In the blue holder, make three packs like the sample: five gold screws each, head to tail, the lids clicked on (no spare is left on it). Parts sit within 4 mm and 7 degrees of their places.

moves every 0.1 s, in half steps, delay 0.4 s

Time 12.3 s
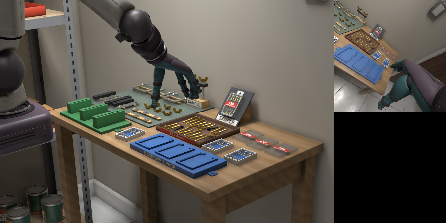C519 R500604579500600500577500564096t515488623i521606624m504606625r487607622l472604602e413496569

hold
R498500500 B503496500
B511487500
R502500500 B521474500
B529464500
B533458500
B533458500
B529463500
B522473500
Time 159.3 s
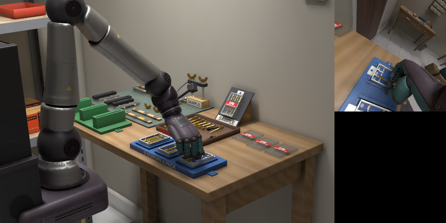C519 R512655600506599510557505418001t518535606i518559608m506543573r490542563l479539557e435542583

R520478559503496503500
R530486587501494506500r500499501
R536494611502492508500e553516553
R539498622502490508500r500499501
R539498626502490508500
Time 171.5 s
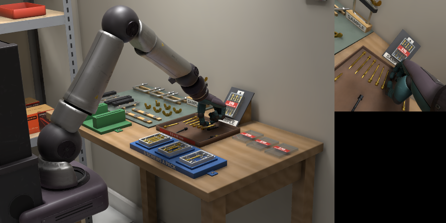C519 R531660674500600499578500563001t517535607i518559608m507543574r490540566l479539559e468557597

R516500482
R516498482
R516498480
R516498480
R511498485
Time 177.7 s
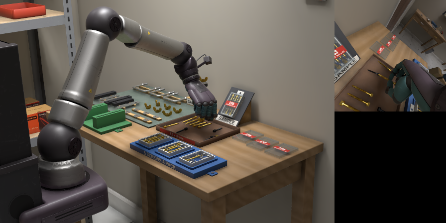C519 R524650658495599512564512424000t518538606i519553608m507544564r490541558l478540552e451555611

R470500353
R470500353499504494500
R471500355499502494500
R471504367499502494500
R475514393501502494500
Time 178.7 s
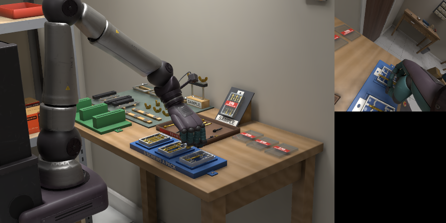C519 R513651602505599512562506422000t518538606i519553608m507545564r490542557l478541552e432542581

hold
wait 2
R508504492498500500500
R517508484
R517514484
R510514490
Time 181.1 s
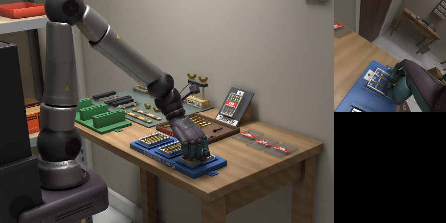C519 R515656596505599511562505422002t518534606i519558608m507544566r490542559l478540553e435542584

R500476498m500500501l500500502
R500472510m500500502r500500502
R501472533
R506476562500500502500r500499501l500500501
R509486592499498504500r500499501
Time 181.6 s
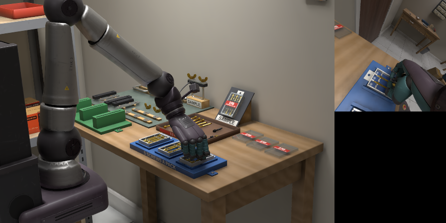C519 R515654596505599511562505422001t518535606i518559608m506543572r490542563l479538557e434542582

R512494614499498506500l500501501
R513498626499496506500r500499501
R512500631501496506500
R512500633501496506500e544526568
R512500633501498506500
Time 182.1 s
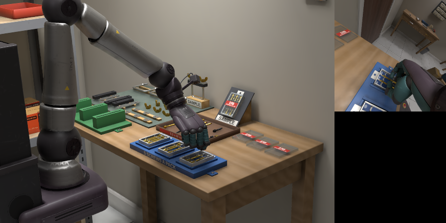C519 R516649607504599510562506422001t518535606i518559608m506543574r490541565l478538559e436543586

R512500633501498506500
R512500631501496506500
R512500631501496506500
R512500631501496506500
R512502633499498506500
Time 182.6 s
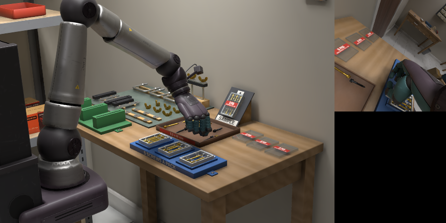C519 R519649634500599510563508423001t518535606i518559608m506543574r490540566l478539559e444548601

R511508629499498506500
R512518622501496506500
R509532603501496506500
R508544572
R505542540501498504500
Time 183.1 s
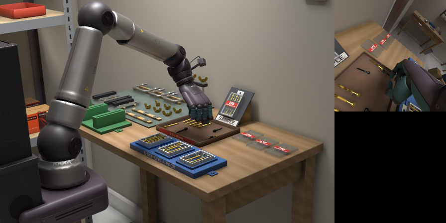C519 R522650661495599510565511424001t518535606i518559608m506543574r490540566l478539559e452559617

R502528516
hold
hold
hold
hold
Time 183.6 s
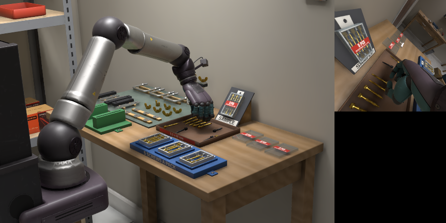C519 R523657678491599509566513426001t518535606i518559608m506543574r490540566l478539559e457569627

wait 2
R507506504
R513512511502500500500
R513520511
R508520506
R502518501
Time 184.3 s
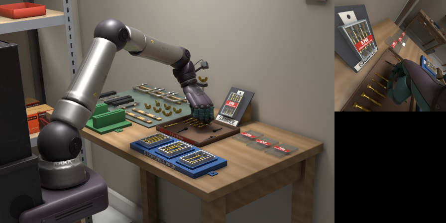C519 R523658679491599510566513426001t518535606i518559608m506543574r490540566l478539559e458569627

R501516498
hold
hold
hold
Rt500504500i501495500
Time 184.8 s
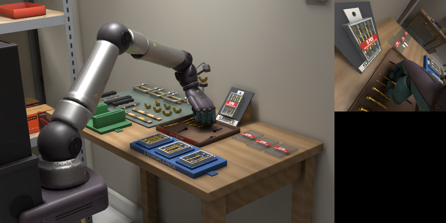C519 R525662680491599510566514426001t518535606i518559608m506543574r490540566l478539559e459572629

hold
Ri501495500
Rt500502500i500496500
Rt500498500i500499500
Rt500501498i500498498m500500498r500501498l501500499
Ri500497498m500500497r500500497l501500497
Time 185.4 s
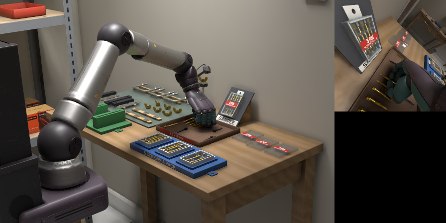C519 R525663680491599510566514426000t518538606i519555608m506543574r490540566l478539559e459573629

R500492498t500504498i500496498m500500497
R500484498m500500497r500500497l500500497
R500476498m500500497r500500497
R500472498500496500500m500500497l500500498
R499466494500480500500i501497498m500500497r500500497l500501498
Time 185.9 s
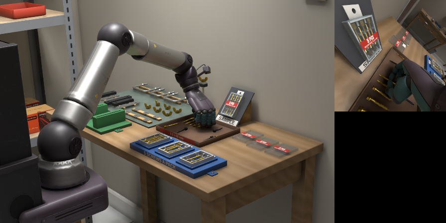C519 R525663680491599510566514426000t518537605i519553607m506543572r490540564l479539558e459572629

R497458486500460498500m500500497l500501498
R491452469501430496500e477428427
R482450451503406495500m500501498r499501499l500501498
R476458430503388495500
R469470417503382495500
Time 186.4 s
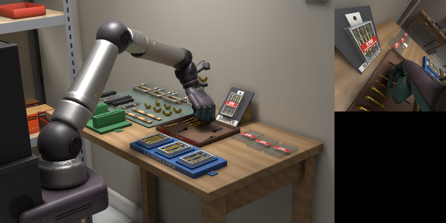C519 R525658680490599510570514430000t518538606i519553608m506543567r491540560l479540554e458569626

R467484409503380495500r500502499
R466492407505382497500
R468496415505392497500
R473496426505406497500
R477498436503416497500
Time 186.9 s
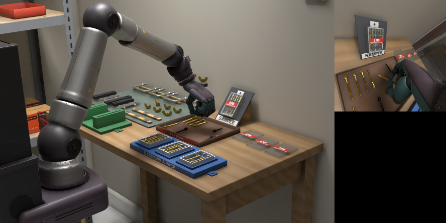C519 R521650669488599504599512490000t518538606i520553608m506544565r490541558l478541552e451551602

R480498439503422497500
R482498440504424499500
R482498440504426499500
R481498437504420501500e538514405
R476498430504412501500e546524397
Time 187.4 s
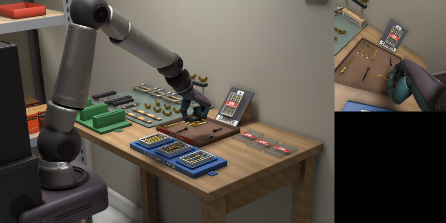C519 R515650653488599498582510557000t518538606i520553608m506544565r490543557l478541552e451545580

R474496422507400503500e552536389
R470496415507390503500e560546388
R469496411505384505500e566556396
R470500413503380505500e571562416
R473504420503384505500e572562440
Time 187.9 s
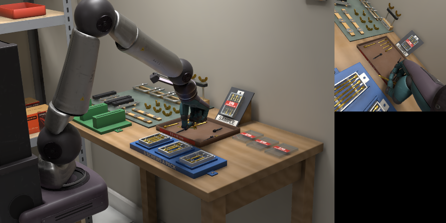C519 R511650640490599494539509592000t518538606i520553608m506544565r490543557l478541552e458549561

R482514439501400506500
R488520458499422504500
R492518475499452502500
hold
hold
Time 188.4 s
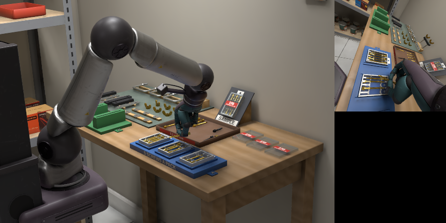C519 R505650624494599491462506592000t518538606i520553608m506544565r490543557l478541552e471559544

hold
hold
hold
hold
hold
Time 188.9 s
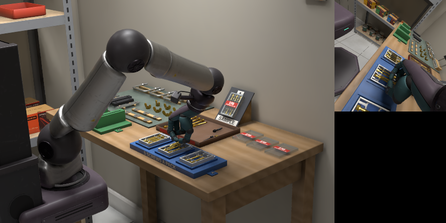C519 R504652620495599490438505578000t518538606i520553608m506544565r490543557l478541552e476563544

hold
R498498500
hold
R496498501t501503499
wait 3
R494504508498514500500
R489510515498524500500
R489514515498524500500
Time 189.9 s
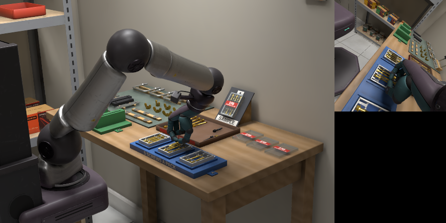C519 R503652620495599489438505578000t518538606i520553608m506544565r490543557l478541552e476563544

R492514510
R495512503
R498510500
hold
hold
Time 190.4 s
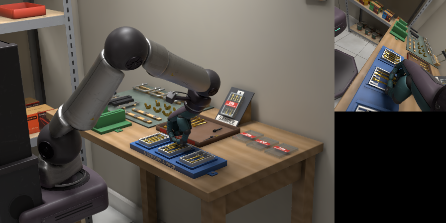C519 R502654622494599489447506585000t518538606i520553608m506544565r490543557l478541552e475562545

hold
hold
R497496497502490500500
R497494497502480500500
R497496497500480500500
R498500499
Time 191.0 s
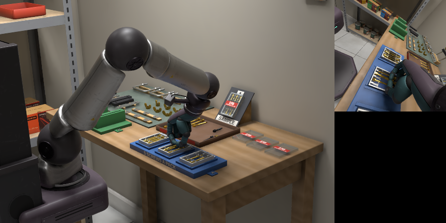C519 R502656622493599489448506585000t518538606i520553608m506544565r490543557l478541552e475562545

hold
hold
hold
Rt500502499i500498499
Rt500501500i500499500
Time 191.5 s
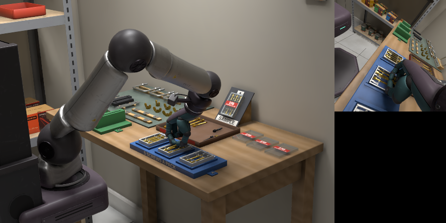C519 R502656622495599489440506580000t518538606i520553608m506544565r490543557l478541552e477564545

Rt500499500i500501500
Rt500497500i500503500
Rt500497500
Rt500498500i500504500m500500502r500499502l500499501
Rt500500501i499503500m500499505l500500503
Rt500501500m500500506r500497504l500499504
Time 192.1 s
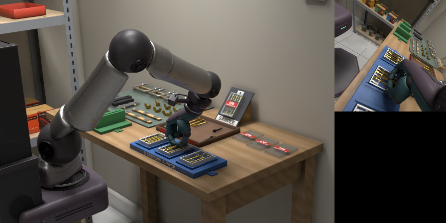C519 R502656622494599489440506580000t518537606i519553608m506544565r490543557l478541552e477564545

Rm500500506r500497504l500499502
R500494500i500501500m500499503l501498503
R500488498m500500502r500500502l501499503
R498478499m500500502r500500502l501499503
R498474500502504500500
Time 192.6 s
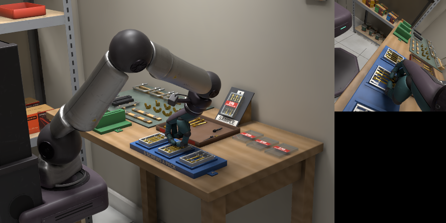C519 R502656622494599489440506580001t518535606i518558608m506544570r490540561l478540555e477564545

R503472512502520500500r500500502l500500502
R506474525500540498500r500501501
R513480546499570496500r500501501
R517488564499594496500r500501501
R522494577499612494500
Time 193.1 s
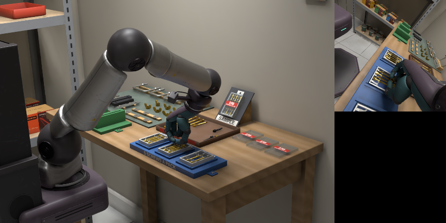C519 R502653622494599489441506580000t518536606i519559608m506543574r490539564l479539559e475562545

R523498583497618495500
R523498583497614495500
R522498579497606495500
R521496571499596496500
R517496564499586496500e451478589
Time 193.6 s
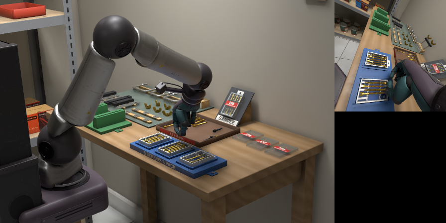C519 R505650633491599491492508599000t518536606i519559608m506543574r490540566l479539560e464552554

R515494558499578496500e459488581
R515496556499574496500
R515496556497574497500
R515496558498574499500
R515494558498576499500
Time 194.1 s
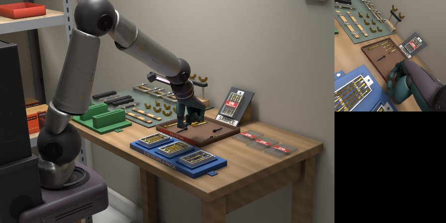C519 R509650648488599495558511581000t518536606i519559608m506543574r490540566l479539560e453546573

R519496565498588499500
R521498575496602499500
R524500585496614499500
R525506589494620501500e524568638
R521518581496622501500e532584638
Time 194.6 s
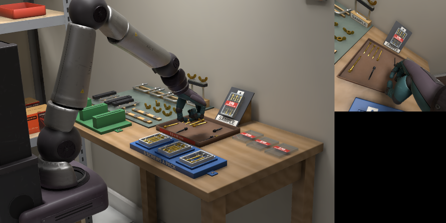C519 R513650660487599500590512541000t518536606i519559608m506543574r490540566l479539560e448547591

R516530568497622503500
R509538547499608502500
R504538528499588502500
R501528512499556502500
hold
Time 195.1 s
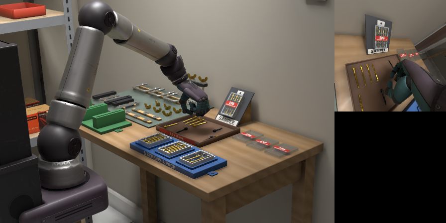C519 R518651677488599506592513464000t518536606i519559608m506543574r490540566l479539560e453560618

hold
R501500498500504500500
hold
hold
hold
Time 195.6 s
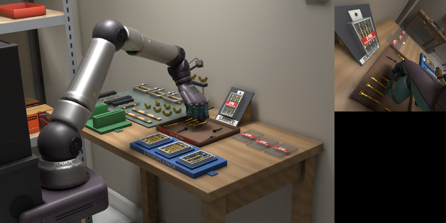C519 R519657682491599510564514425000t518536606i519559608m506543574r490540566l479539560e456570628

hold
hold
hold
R501498496
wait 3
R507506504502500500500
R514514509
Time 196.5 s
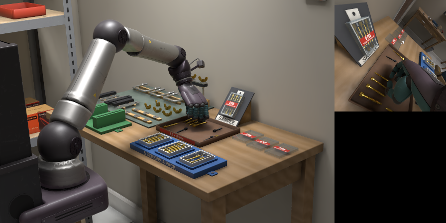C519 R519658682491599510563514424000t518536606i519559608m506543574r490540566l479539560e456570628

R514522509
R510522506
R504520501
R501514498
R500510498
hold
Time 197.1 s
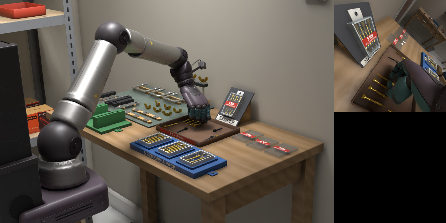C519 R521660683491599511564514424000t518536606i519559608m506543574r490540566l479539560e458573630

hold
hold
Rt500504500i500495500
hold
hold
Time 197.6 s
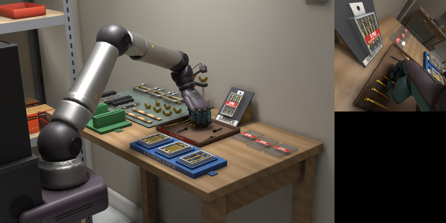C519 R522663684491599511563514424000t518536606i519559607m506543574r490540566l479539560e458574631

Rt500503500i501496500
Rt500500499i500499499l500500499
Rt500502498i500497498m500500497r500500497l501500497
R500496498
R499486496t500503498m500500497r500500497l501500497
R499480496m500500497r500500497l500500497
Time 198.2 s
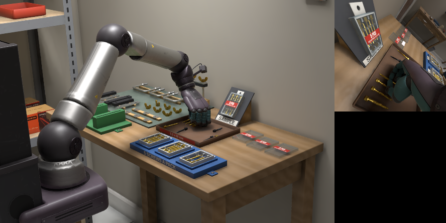C519 R521663684491599511563514424000t518539607i519554608m506543574r490540566l479539560e458574631

R500474498m500500497r500500497
R501468496502488500500m500500497r500500497l500500498
R500458492501470498500
R496452474501444498500m500500497r500501498l500501498
R491448453501416496500
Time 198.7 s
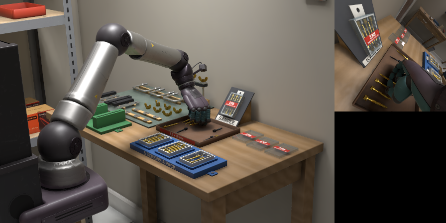C519 R521661684491599511563514424000t518538606i519554607m506544569r490540561l479539555e458573630

R486454429503396495500
R480466412503384495500m500501499r499501499l500501499
R478480405505380495500
R478490403505382495500
R478496406505390497500
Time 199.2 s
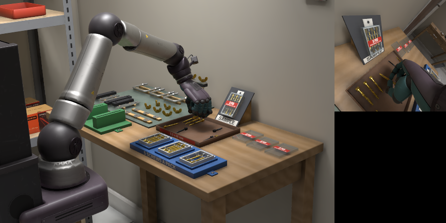C519 R520652678489599508589513456000t518538606i519554607m507544565r490541559l479540553e453560618

R481498416505404497500
R483498428505416497500e511480397
R487498435505424497500
R488496437503426497500
R490498437504428499500e527502414
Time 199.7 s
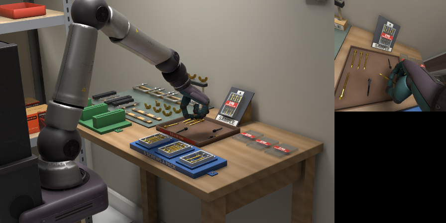C519 R516650659487599501594512533000t518539606i519554607m507545565r490541558l478541552e449547591

R490498437504428499500
R487498433504422501500
R484498424505410503500
R482496414507400503500
R482496406507388504500
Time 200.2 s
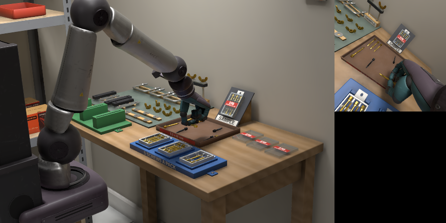C519 R513650646488599497565510575000t518539606i519554607m507545565r490541558l478541552e453546573

R481496402507382504500
R482498404505378505500
R481504410503382505500
R486514429501398506500
R490518449499422504500
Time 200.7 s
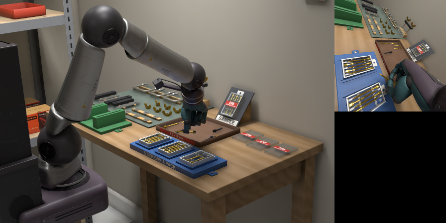C519 R509650630490599493502507600000t518539606i519554607m507545565r490541558l478541552e464553551

R495516470497452503500
hold
hold
hold
hold
